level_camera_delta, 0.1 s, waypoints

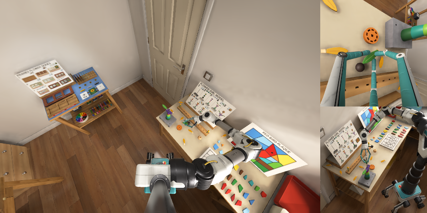R 265 1111 423, -58 81 10, -25 -29 92, 18, tips 0 -19 199, 9 5 196, -15 10 199. Base. Camera 1156, -1 87 49, 100 1 0

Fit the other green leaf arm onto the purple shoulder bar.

R498494500515479496485t500506498i500500500m505492498 B500500500
